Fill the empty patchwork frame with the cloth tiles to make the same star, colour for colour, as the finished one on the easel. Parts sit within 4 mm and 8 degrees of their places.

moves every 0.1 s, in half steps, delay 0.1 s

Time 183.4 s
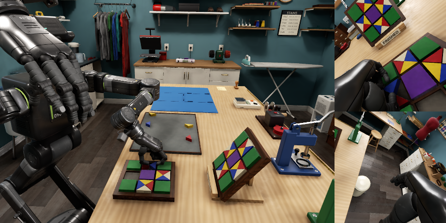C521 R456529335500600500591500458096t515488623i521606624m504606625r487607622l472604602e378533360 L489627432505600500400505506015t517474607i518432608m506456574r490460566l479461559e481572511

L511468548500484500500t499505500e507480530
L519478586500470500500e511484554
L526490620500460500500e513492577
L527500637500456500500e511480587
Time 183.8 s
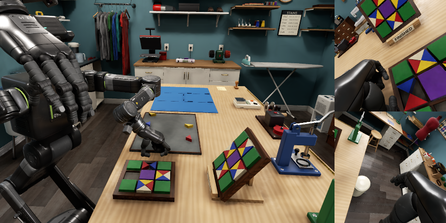C521 R456529335500600500591500458096t515488623i521606624m504606625r487607622l472604602e378532360 L491623443505600500400505493024t516480607i517426607m506456574r490460566l479461559e482569516

L528496643502456499500e506454596
L524496645502458499500e498440593
L518498646500460500500e492452603
L513498645500460500500e486478605
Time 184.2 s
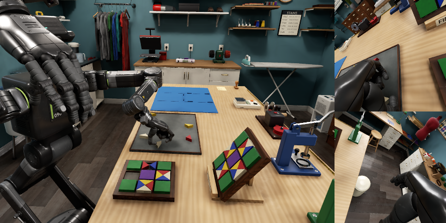C521 R456529335500600500591500458096t515488623i521606624m504606625r487607622l472604602e378533360 L496623470505600501406505465024t516480607i517426607m506456574r490460566l479461559e483562534

L509498645501462502500e480504615
L505498647503464501500
L499500648501464502500
L492500646500466500500
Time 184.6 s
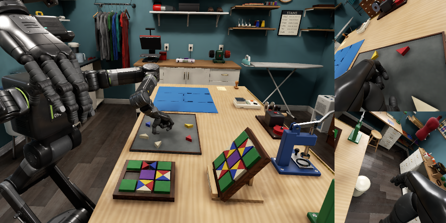C521 R456529335500600500591500458096t515488623i521606624m504606625r487607622l472604602e378533360 L498623497504600502418505444024t516480607i517426607m506456574r490460566l479461559e479561556

L485498645500466500500
L478498644502468499500e430506613
L472498642503466501500
L467498640503466501500
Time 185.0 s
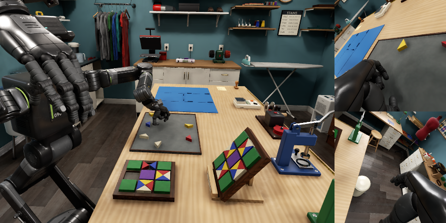C521 R456529335500600500591500458096t515488623i521606624m504606625r487607622l472604602e378533360 L494623525504600503432505427024t516480607i517426607m506456574r490460566l479461559e468563579

L461498641501464502500
L455498637500466500500
L449498635500464500500
L449498629502464499500
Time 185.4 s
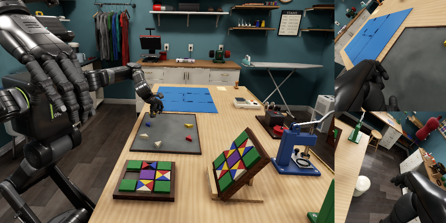C521 R456529335500600500591500458096t515488623i521606624m504606625r487607622l472604602e378533360 L487623551502600503450504413024t516480607i517426607m506456574r490460566l479461559e449566598

L453504609502468499500
L465512577502476499500
L479516545501486502500e456510515
Le483508506
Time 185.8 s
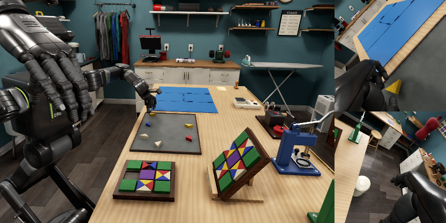C521 R455529336500600500591500458096t515488623i521606624m504606625r487607622l472604602e378533360 L479624570502600504468505405024t516480607i517426607m506456574r490460566l479461559e428569609

L500502504
hold
hold
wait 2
L500500496
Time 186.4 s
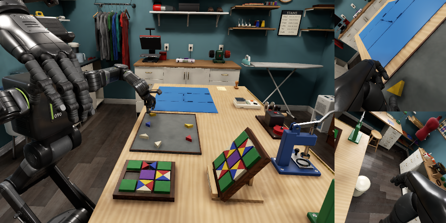C521 R456529336500600500591500458096t515488623i521606624m504606625r487607622l472604602e378533360 L478625572501600504469504405024t516480607i517426607m506456574r490460566l479461559e426570610

hold
hold
hold
L501506497
L502516499
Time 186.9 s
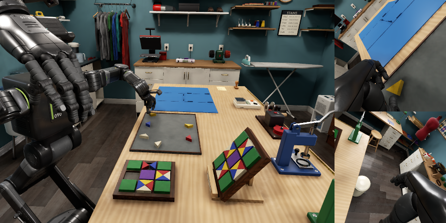C521 R456529335500600500591500458096t515488623i521606624m504606625r487607622l472604602e378533360 L478625571501600504469505405024t516480607i517426607m506456574r490460566l479461559e426570609

L502522499
L500520500t500498499i500502500
L500514500t500497499m500500499r500500499l500500499
L500508500501498497500t500498500m500500501r500500501l500500501
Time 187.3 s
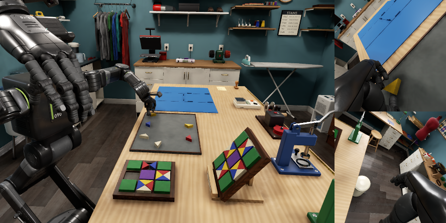C521 R456529335500600500591500458096t515488623i521606624m504606625r487607622l472604602e378533360 L479629571501600504469505405023t516480607i517427607m506456574r490460566l479461559e427570609

Lt501496500i501505500m500500501r500500501l500500501
L498500501500500500500
Lt501497500i501505500
Lt500498500i500505500
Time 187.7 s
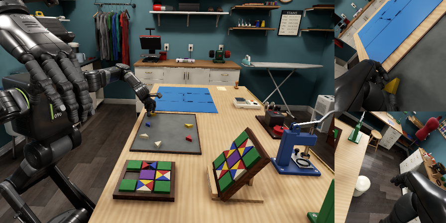C521 R456529335500600500591500458096t515488623i521606624m504606625r487607622l472604602e378533360 L479630571502600505470505405017t517476606i517432607m506456575r490460566l479461560e428570609

Lt500498500i500504500
Lt500497500i500504500
Lt500497500i500505500
Lt500500499i500501500r500500499l500500499
L499500498t500499499i500502499m500500497r500500498l500500498
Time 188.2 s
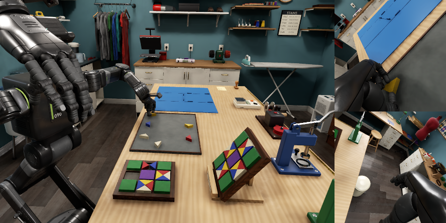C521 R456529335500600500591500458096t515488623i521606624m504606625r487607622l472604602e378533360 L479630571502600505469505405011t517473607i518436608m506456575r490460566l479461560e427570609

Lr500500497l500500497
L499496498t501497500i501503499m500500497r500500497
L500490500m500500497r500500497l500500498
L504474498m500500497r500499498l500499498
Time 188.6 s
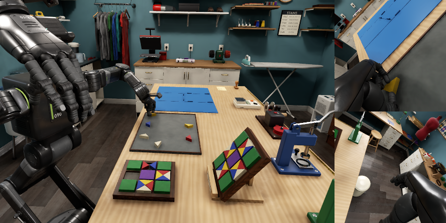C521 R456529335500600500591500458096t515488623i521606624m504606625r487607622l472604602e378533360 L478630571501600504469505405011t517473606i518436608m506456572r490460563l479461557e428570609

L510456493500506500500t499498499i500504499
L538446472500524500500
L567448450500542500500
L592462427500554500500
